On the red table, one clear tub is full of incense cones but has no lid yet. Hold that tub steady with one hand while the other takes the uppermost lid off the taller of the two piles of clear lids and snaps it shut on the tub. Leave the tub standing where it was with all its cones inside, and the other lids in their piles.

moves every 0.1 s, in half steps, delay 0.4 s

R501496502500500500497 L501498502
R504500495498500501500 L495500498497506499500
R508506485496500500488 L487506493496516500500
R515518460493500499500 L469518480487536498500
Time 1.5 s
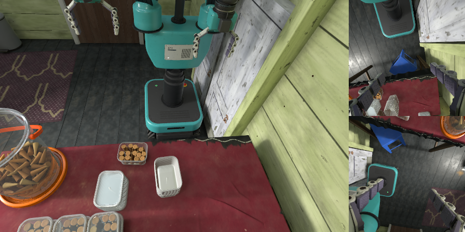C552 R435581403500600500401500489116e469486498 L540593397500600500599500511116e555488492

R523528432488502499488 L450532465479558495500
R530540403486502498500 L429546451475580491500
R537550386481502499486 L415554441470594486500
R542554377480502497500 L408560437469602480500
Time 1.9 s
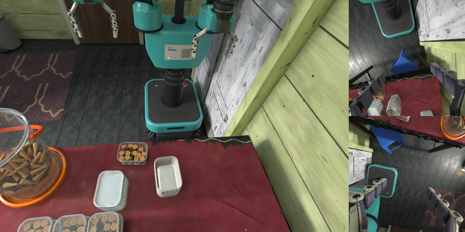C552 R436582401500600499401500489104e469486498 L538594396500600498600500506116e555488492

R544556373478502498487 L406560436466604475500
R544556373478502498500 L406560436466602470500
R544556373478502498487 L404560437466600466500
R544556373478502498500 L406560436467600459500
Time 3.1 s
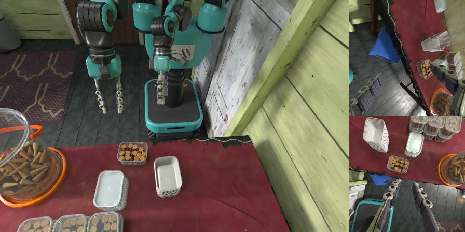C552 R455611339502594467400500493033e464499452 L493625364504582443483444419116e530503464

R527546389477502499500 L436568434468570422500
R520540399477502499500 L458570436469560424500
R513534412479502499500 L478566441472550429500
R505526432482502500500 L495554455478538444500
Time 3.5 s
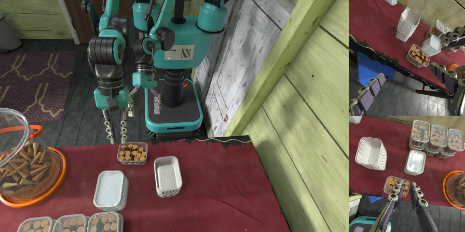C552 R462621317503590456400500493019e466511437 L476636352503568426427451452116e516519453

R503516453487502500500 L502538470484526461500
R502506474491500500500 L503520485491514478500
hold
R499496498 L502498499
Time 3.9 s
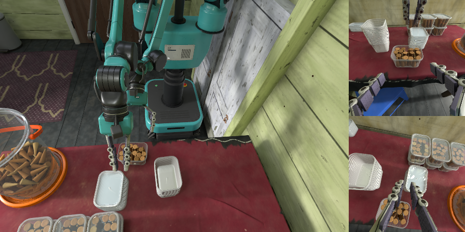C552 R465629300503584445400500495019e467524426 L469649341502552415401487490116e507540445

hold
hold
hold
hold
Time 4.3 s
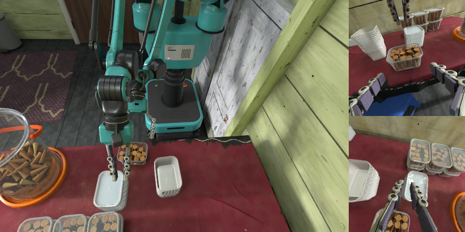C552 R466631295503581442400500495019e467529423 L469653338501547412400500499116e506548442

hold
R504492503 L502494504
L502492504
R504492503
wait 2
R500500500 L501500493
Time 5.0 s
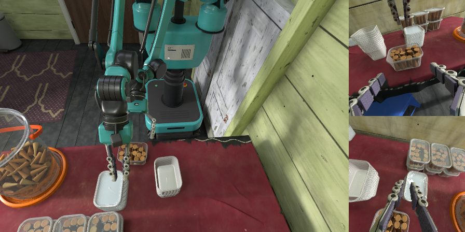C552 R465631295503581441400500495019e467529423 L469653338501547412400500499116e506548442

R499502498499500498500 L499506485500502500500
R498508496 L500510470
R500510496 L500514462500500500500
R502514495 L501514454
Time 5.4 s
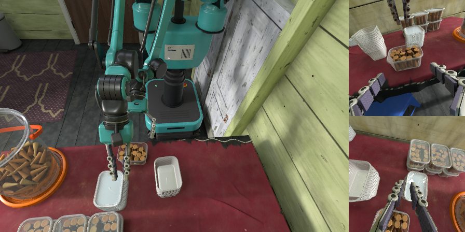C552 R466630295503581441400500495019e467528423 L469652338501547412400500499116e506548442

R501518493 L501514454
R501520493 L503510462
R500520496 L502506474500500500485
R502516499
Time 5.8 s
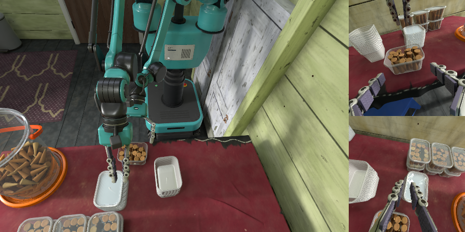C552 R465632294504581441400501495019e467530422 L469655333501547412400500499116e506551441

R501512502 L500498496500500500482
R501510502
R501506502 L501496502498500501489
R501504502
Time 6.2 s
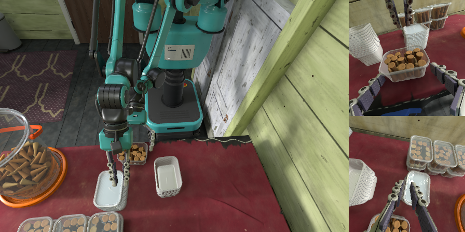C552 R465637292504581441400501495019e466533420 L469657326501547412400500499116e507556438

hold
hold
hold
R503496501
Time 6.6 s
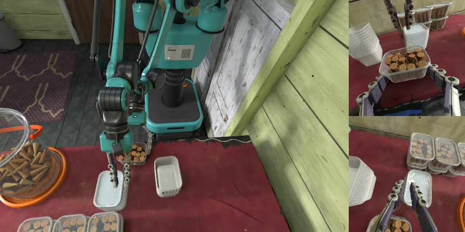C552 R465639292504581441400501495019e466535420 L469657326501547412400500499095e508557438

hold
hold
hold
hold
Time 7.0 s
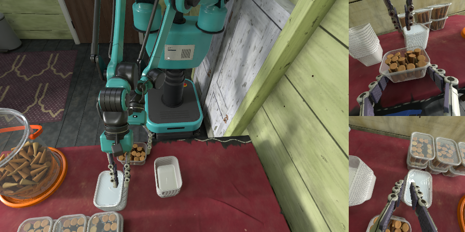C552 R465639292504581441400501495019e466535419 L469657326501547412400500499095e507557438

R501498502
R501500502
hold
R501500502
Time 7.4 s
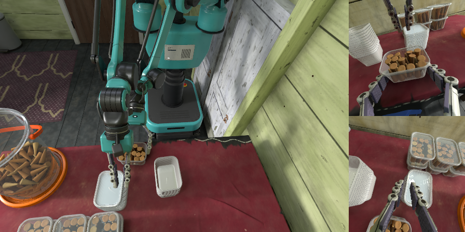C552 R465639292504581441400501495019e467535419 L469657326501547412400500499095e507557438

R501500502
hold
R501500502
R501502502
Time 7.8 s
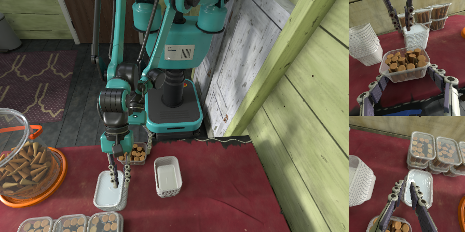C552 R465640292504581441400501495019e466536419 L469657326501547412400500499095e507557438

R501496502
hold
hold
hold
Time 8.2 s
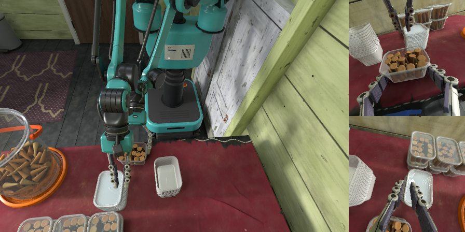C552 R465640292503581441400501495019e466536419 L469657326501547412400500499095e507557438

hold
hold
hold
R502498504500500500481
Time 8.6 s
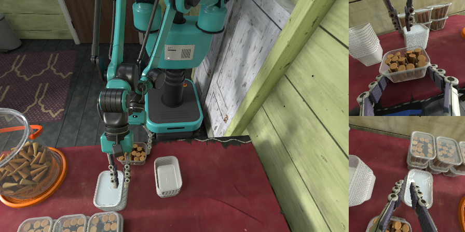C552 R465640292503581441400501495019e466536419 L469657326501547412400500499095e507557438

hold
hold
hold
hold
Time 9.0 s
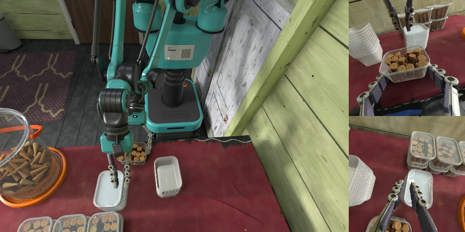C552 R465640292504581441400501495019e466536419 L469657326501547412400500499095e507557438

R503498501
hold
hold
R503494501
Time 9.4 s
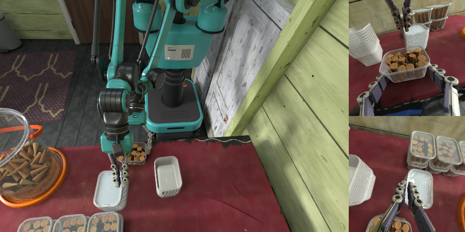C552 R465640293504581441400501495005e466536419 L469657326501547412400500499095e507557438

R503490501
R501478502
R501470506498494501500
R501470524498472501500
R503480544498446501500
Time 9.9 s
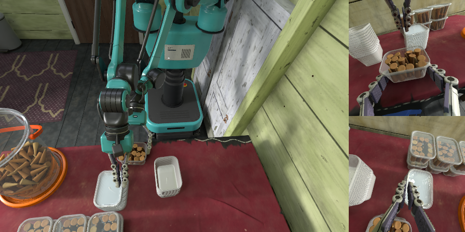C552 R465640292504581441400501495005e466536419 L469657326501547412400500499095e507557438

R501488558500428500500
R501492563500422500500
R502492564500422500500
R503494566500422500500
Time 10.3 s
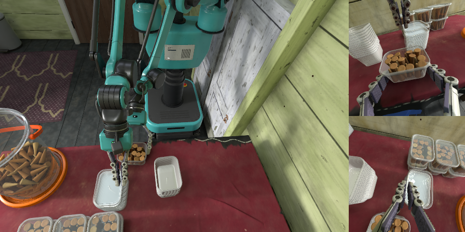C552 R466637293506581441400500490005e466533421 L469657326501547412400500499095e507557438

R502496569502420499500
R503498571502420499500
R501502572501420497500
R500504574499420498500
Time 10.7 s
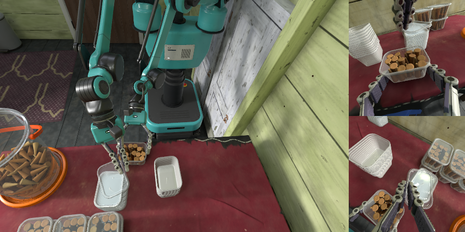C552 R465636303530581449414500449005e459530423 L469657326501547412400500499095e507557438

R500506577500420500500
R500508577500424500500
R501514567502434499500
R500518552502450499500
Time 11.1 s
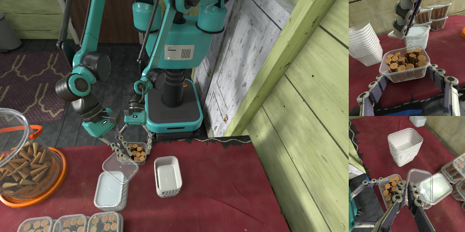C552 R466636315549581468446500416005e453532423 L469657326501547412400500499095e508557438

R501518531502470499500
R501512515500486500500
hold
hold
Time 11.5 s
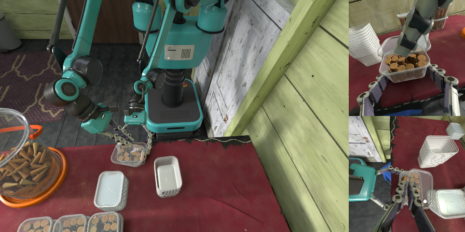C552 R465638328559581492487500401005e450536421 L469657326501547412400500499095e508557438

R501498502
hold
hold
R501502502
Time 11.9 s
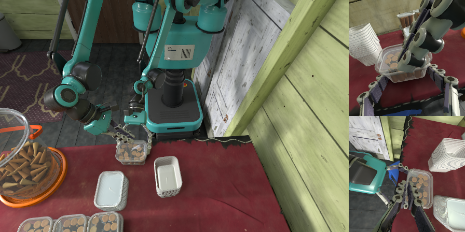C552 R465641331560580501501500400005e450540420 L469657326501547412400500499095e508557438

R501506502
R501508502
R501506502
R501504502
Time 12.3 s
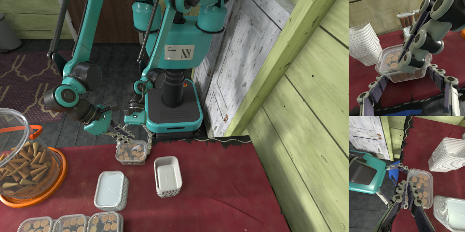C552 R465641331559580501501500400005e450540420 L469657326501547412400500499095e508557438

R501502502501502502510
R501500502501502502507
hold
R501498502500500500500
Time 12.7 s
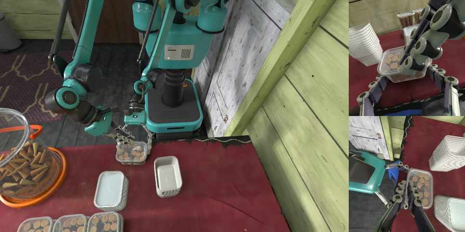C552 R465643331560580501501500400005e449541419 L469657326501547412400500499095e508557438

hold
hold
R503496501
R503490501
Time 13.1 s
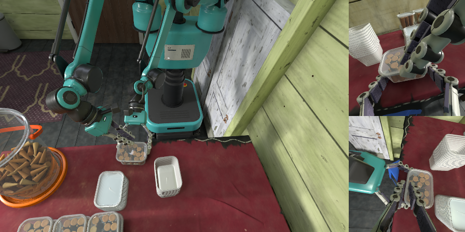C552 R465643331559581501500501400013e449541419 L469657326501547412400500499095e508557438

R504486498
R506482486
R511484469498500501487
R517488455
R521496449
R516502462
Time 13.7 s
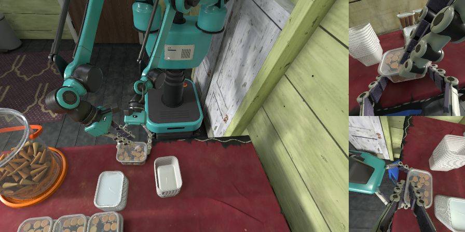C552 R465643331559581501500501400013e450541419 L469657326501547412400500499095e508557438

R509504479
R503502496
hold
R501498502
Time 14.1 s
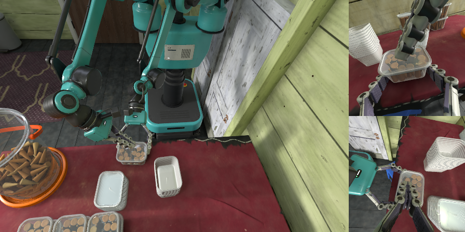C552 R467641324559581501500500400000e451545417 L469657326501547412400500499095e507557438

hold
hold
R501498502
R501502502
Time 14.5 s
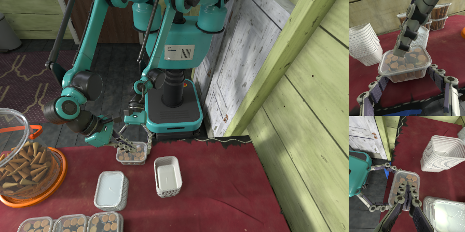C552 R468642322559581500500500400000e451548416 L469657326501547412400500499095e507557438

R501506502
R501506502
R502506504
R502506504
R502510504501500502500
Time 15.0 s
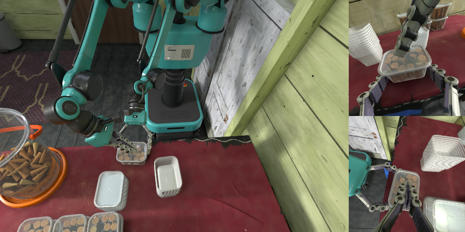C552 R468643322559581500500500400000e451549416 L469657326501547412400500499095e508557438

R501514502
R501518502
R501520502
R501520502
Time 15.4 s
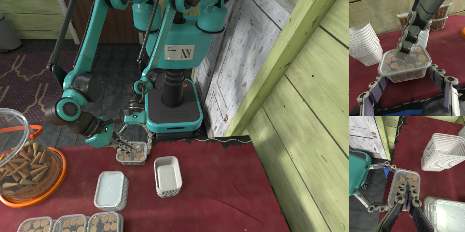C552 R468644322559581500500500400000e451550416 L469657326501547412400500499095e507557438

hold
hold
R503514501
R503508501 L501496502500500500521
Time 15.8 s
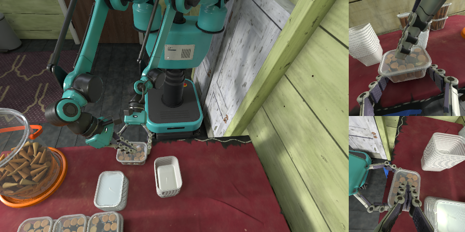C552 R468644322559581500500500400000e451551415 L469657326501547412400500499095e507557438

R503496501
R501478502499500503507
R502450504
R499424507500500500524 L502494504
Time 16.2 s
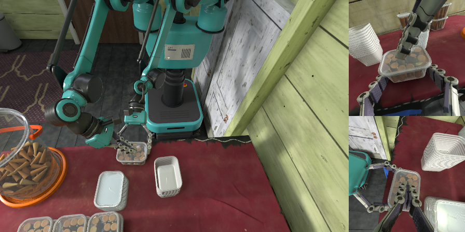C552 R468644322560580500500500400000e451551415 L469657326501547412400500499095e507558438

R491408514 L502488512
R481406519500500500529 L501482524
R474414523 L499472546
R473426526500500500515 L500460565
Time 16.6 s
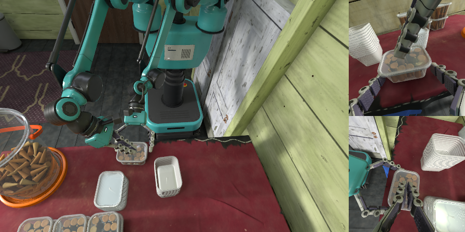C552 R468642321558581500500500400003e451548416 L469658326501547412400500499116e507557438

R479444520 L501452579
R487462514 L501450579
R495480507 L499460564
L501472545
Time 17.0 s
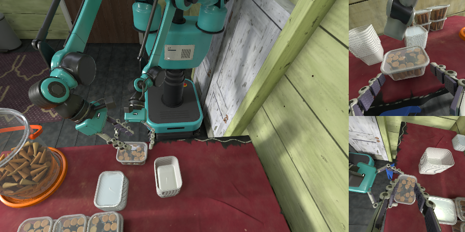C552 R465627324558581500500500400043e451537420 L469655329501547412400500499116e507554439

L501484524
hold
hold
hold
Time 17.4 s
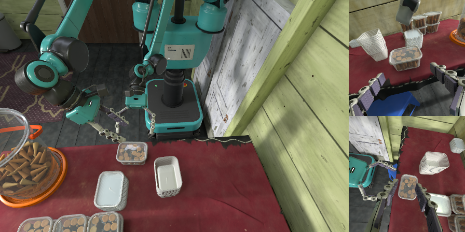C552 R462619326558581501500500400050e450532423 L469648342501547412400500499116e505543445

hold
hold
hold
hold
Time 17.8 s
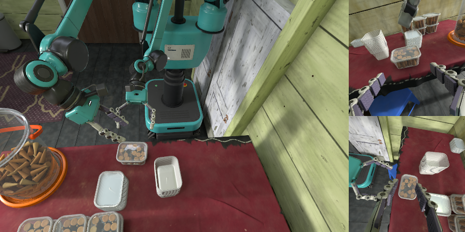C552 R462619326559581501500501400050e450532423 L469646345501547412400500499116e505541446

hold
hold
hold
hold
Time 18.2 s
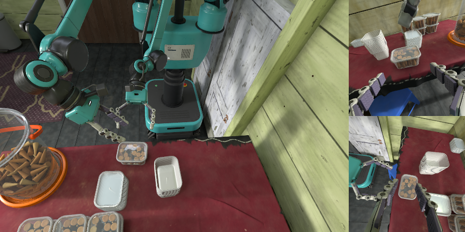C552 R462619326559581501500501400050e450532423 L468646345501547412400500499116e505541446

hold
hold
hold
hold
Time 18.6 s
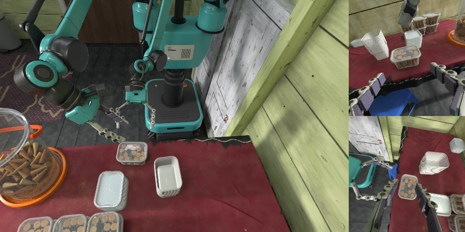C552 R462619326559581501500501400050e450532423 L468646345501547412400500499116e505541446

done
